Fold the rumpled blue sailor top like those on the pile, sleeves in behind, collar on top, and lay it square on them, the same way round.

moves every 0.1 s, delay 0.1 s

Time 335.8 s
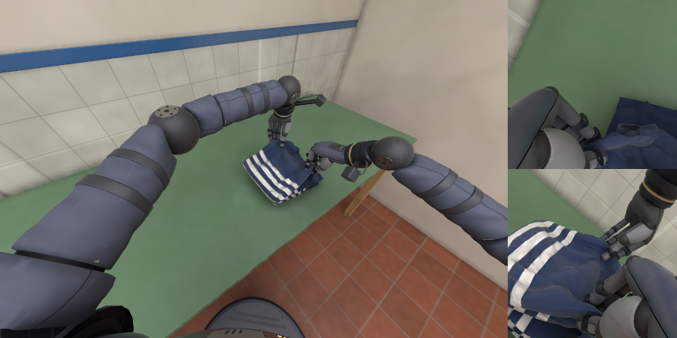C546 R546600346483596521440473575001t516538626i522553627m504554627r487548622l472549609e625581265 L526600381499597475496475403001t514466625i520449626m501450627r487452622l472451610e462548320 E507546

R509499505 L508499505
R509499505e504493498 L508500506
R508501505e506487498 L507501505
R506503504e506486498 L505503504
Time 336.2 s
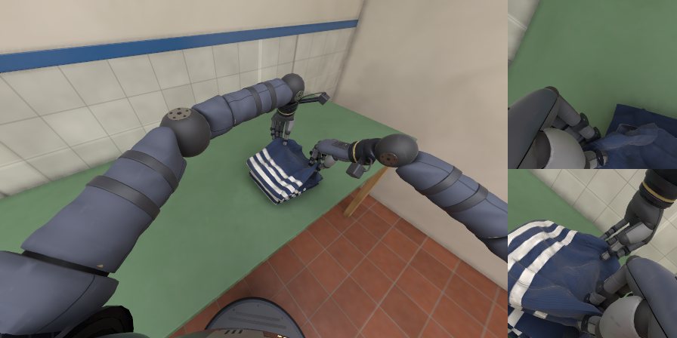C546 R550599349483596521440472575001t516538626i522553627m504554627r487548622l472549609e626578264 L529600383498596474496474404001t514466625i520449626m501450627r487452622l472451610e468549319 E507546

R504505502e504490498 L503505503
R502508501e502496498 L501508501
R500510500e501500498 L499510500
R500512499 L499511500
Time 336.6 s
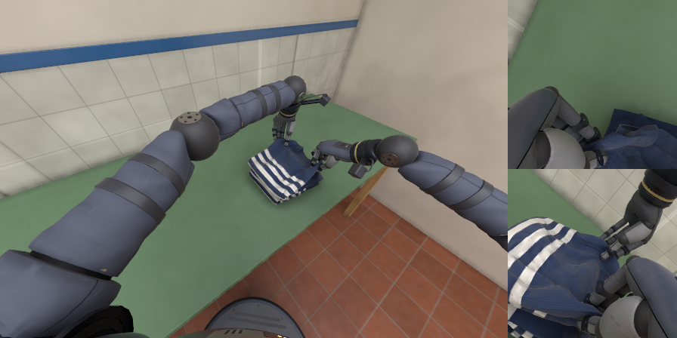C546 R551602350483596521440472575001t516538626i522553627m504554627r487548622l472549609e628576263 L530603384499596474496474404001t514466625i520449626m501450627r487452622l472451610e470551318 E507546

R499511499 L499511500
R500509499 L499509500
R500506499 L499506500
L499503500
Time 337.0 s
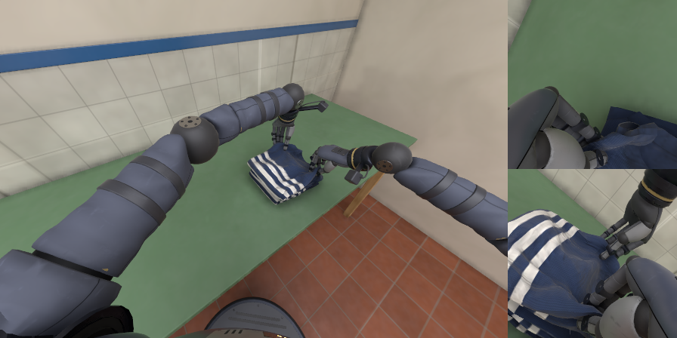C546 R551607349483596521440472575001t516538626i522553627m504554627r487548622l472549609e628577263 L530607384498596474496474404001t514466625i520449626m501450627r487452622l472451610e469553318 E507546

hold
hold
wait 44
R500500501 L500500501
R500501502 L499500502
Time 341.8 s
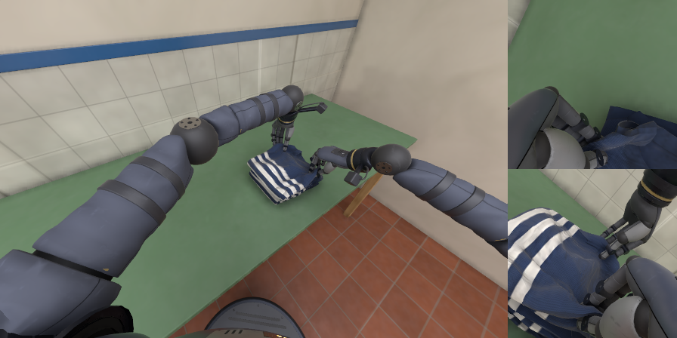C546 R551607349483596521440472575001t516538626i522553627m504554627r487548622l472549609e628577263 L530608384498597474496474404001t514466625i520449626m501450627r487452622l472451610e470553318 E507546

R500501504500500499500e500496503 L498501502500500499500
R500502504e500494504 L497501503
R499502504e500496503 L497502503
R500503502e500499501 L498503502
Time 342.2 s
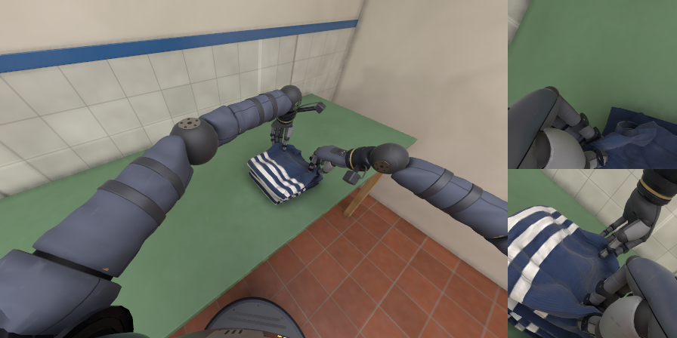C546 R551608351483596521440473575001t516538626i522553627m504554627r487548622l472549609e628575264 L529608386499597474496474404001t514466625i520449626m501450627r487452622l472451610e469553319 E507546

R501504501501500500500e500501499 L499504502
R501505500e501500498 L499505501
R500504499 L500505500
R500502499 L499503501
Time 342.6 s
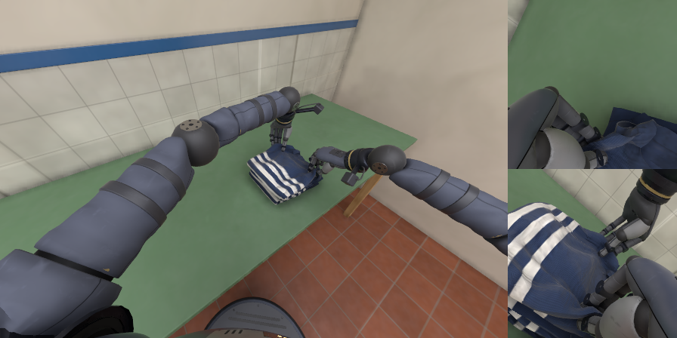C546 R551610351483596522440472575001t516538626i522553627m504554627r487548622l472549609e628575264 L528610386499596474496474404001t514466625i520449626m501450627r487452622l472451610e469555319 E507546

L500501501
R500501500 L500500500
hold
hold
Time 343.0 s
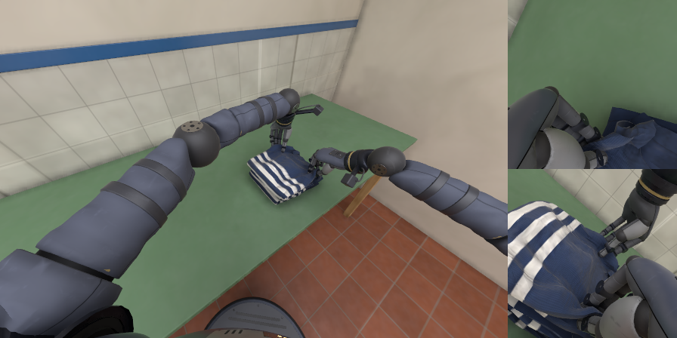C546 R551610351483596522440472575001t516538626i522554627m504554627r487548622l472549609e628575264 L528611386499597474496474404001t514466625i520449626m501450627r487452622l472451610e470555319 E507546

hold
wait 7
Rt503533484i497481492m501489494r500501500l500502500 Lt505466485i499518492m503509494r500499500l500499500
Rt501515493i499495497m500499497r500510501l498508501 Lt503483493i500502498m502499497r500489501l499493500
Rt499494498i499510500m500511498r500515500l499518501 Lt501503499i501489500m501487499r499482500l499482501
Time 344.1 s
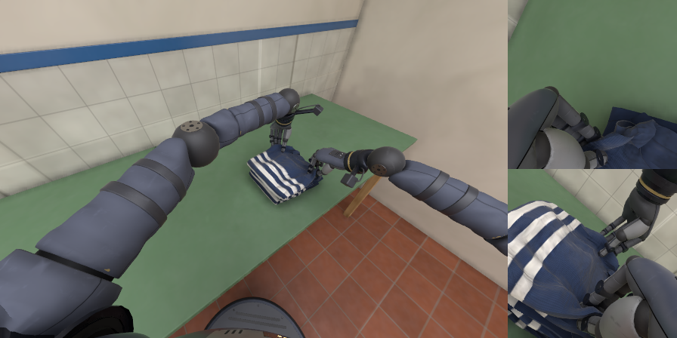C546 R551610351483596522440472575001t516538625i525553627m504555627r487550622l472551610e628576264 L528610386499597474496474404002t514464625i521447626m502448626r487450623l472449610e470555318 E507546

Rt499486499i497515500m501512499r500516500l500520500 Lt501512499i500484499m502484499r500481499l500480500
Rt499483500i498517500m501513499r501509499l501512499 Lt500515500i500483499m502484499r501488499l501486500
Ri499511499r501509499l501506499 Li500489499m502491500r501493499l501494499
Rt500496500i499503499l501503499 Lt500503500i500497500m500497500l501497499
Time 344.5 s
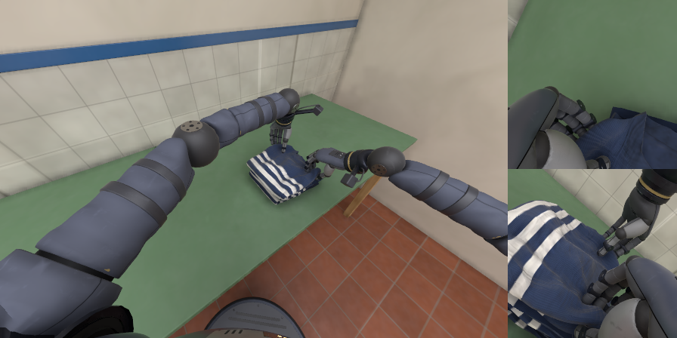C546 R551610351483596522440472575031t515524624i521570626m504569625r488565622l472569609e628575264 L528610386499597474496474404031t515476624i521430625m504431625r487432622l472430610e470555318 E507546

Rt500501500i500499499m500501500
hold
hold
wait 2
R501500499 L500500501
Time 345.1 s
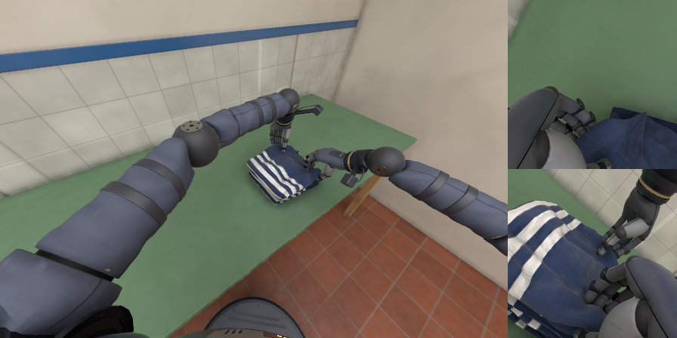C546 R551610351483596522440472575030t515524624i521569625m504570625r488570621l472572609e628575264 L528610386499597474496474404030t515476624i521431625m504431625r487430621l472428609e470555318 E507546

R501500498 L499500502
R501500497 L499500502
R501500497 L499500502
R502500497 L499500503
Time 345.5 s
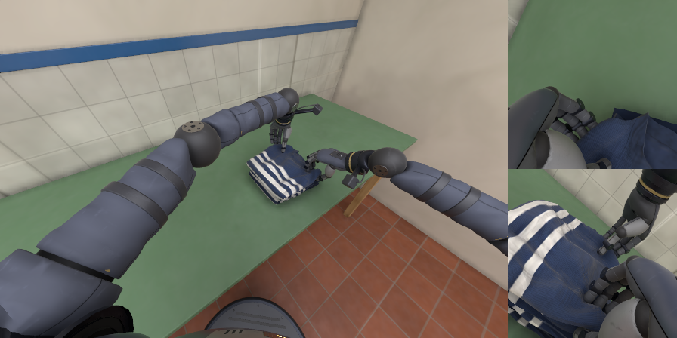C546 R552610350483596522440472575030t515524624i521569625m504570625r488570621l472572609e628575263 L528611387499597474496474404030t515476624i521431625m504431625r487430621l472428609e471555318 E507546

R502500497 L499500503
R502500497 L499500503
L499499503
R501499498 L499499502
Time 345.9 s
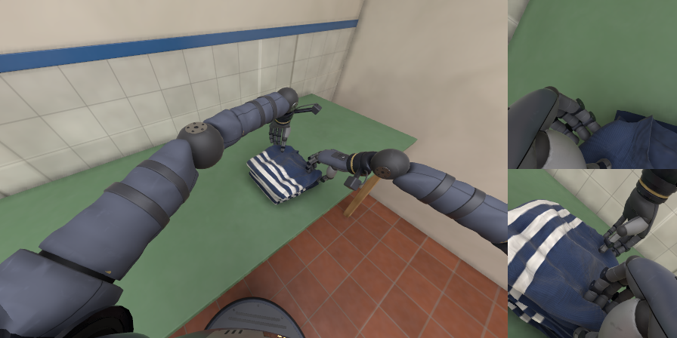C546 R553610349483596522440472575030t515524624i521569625m504570625r488570621l472572609e629575261 L528611389499596474496474404030t515476624i521431625m504431625r487430621l472428609e473555318 E507546

R501499498 L499500502
R501500498
hold
hold
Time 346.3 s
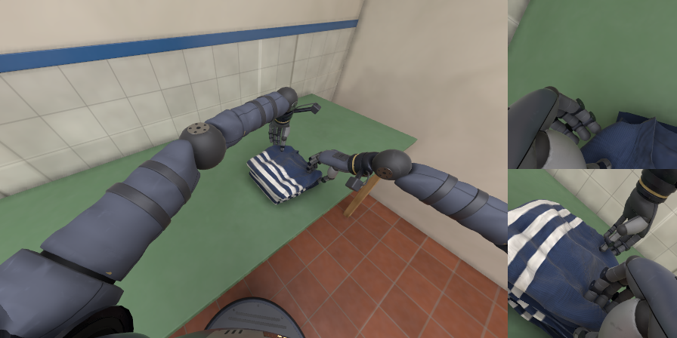C546 R553610348483596522440472575030t515524624i521569625m504570625r488570621l472572609e629575261 L527611389499597474496474404030t515476624i521431625m504431625r487430621l472428609e473555317 E507546

hold
R501497497t500497500i500503500m500503500r500503500l500503500 L498497502t500503500i500497500m500497500r500497500l500497500
R503494495 L497494504
R504490493 L497489504
R504486492 L497486504
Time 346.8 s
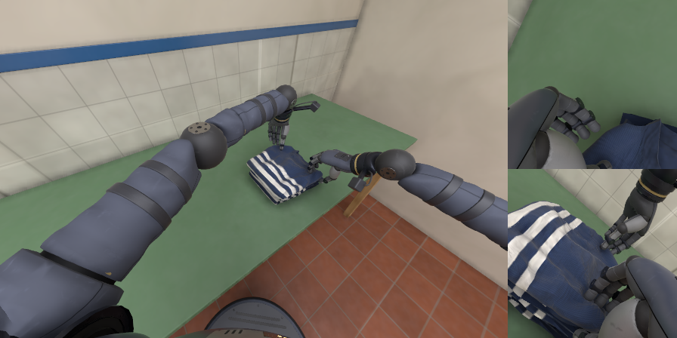C546 R554608347483596522440472575035t515522624i521572625m504572625r488573621l472574609e630573259 L526608391499597474496474404036t515478624i521428625m504428625r487427621l472426609e474554317 E507546

R503483493 L496483503
R502482495 L496482502
R502482497 L495482500
R501482498 L495482498
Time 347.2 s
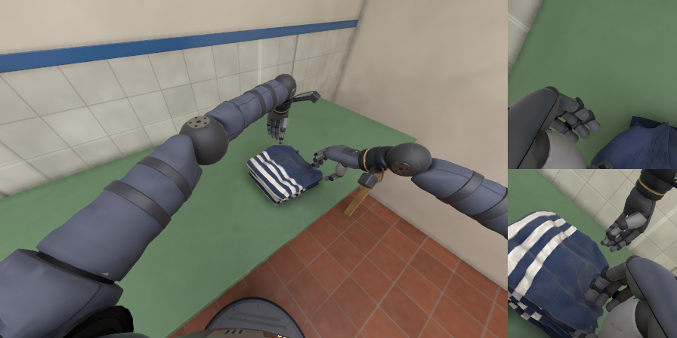C546 R555600344483596522440472575036t515522624i521572625m504573625r488573621l472574609e632570257 L525601391499597474496474404036t515479624i521428625m504428625r487427621l472425609e474550317 E507546

R501482498 L493483496e482487505
R501483498 L492483494
R500484498 L492484493
R500484498 L492483494500501500500
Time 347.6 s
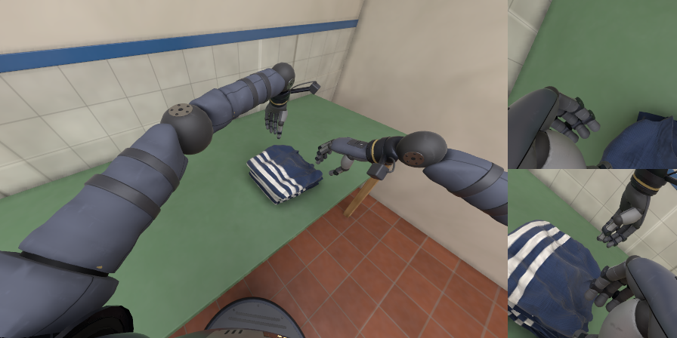C546 R556593344483596522440472575036t515522624i521572625m504573625r488573621l472574609e632568258 L522593389499597474496474404036t515479624i521428625m504428625r487427621l472425609e466545319 E507546

R501484498 L492483494
R501483499 L492483494
R500483498 L492484494500500500500
R500483498 L492483494
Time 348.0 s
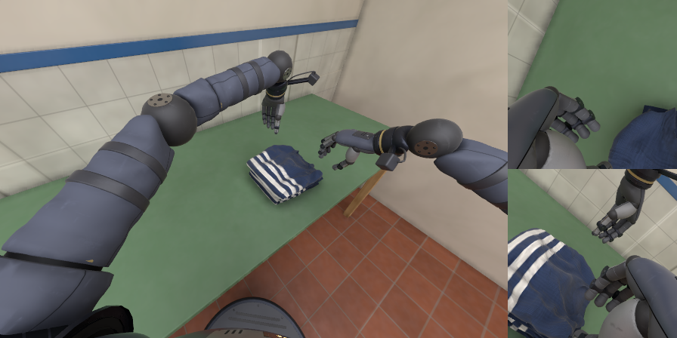C546 R556587343483596522440472575036t515522624i521572625m504573625r488573621l472574609e632566258 L519587387499597474495474403036t515479624i521428625m504428625r487427621l472425609e460542320 E507546

R500484498 L492483494
R500485499499500501500 L493484493
R501487499 L494487494
R500490499500500500500 L496491497
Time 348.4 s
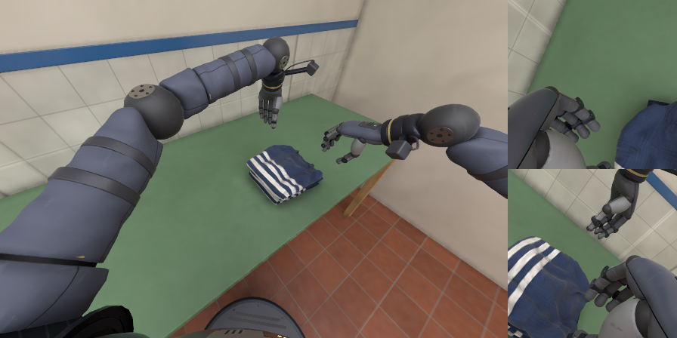C546 R556579342483596521440473575036t515522624i521572625m504573625r488573621l472574609e632564259 L515579384499597475495475403036t515479624i521428625m504428625r487427621l472425609e454538320 E507546

L498495498
R500499500
L500500500
hold
hold
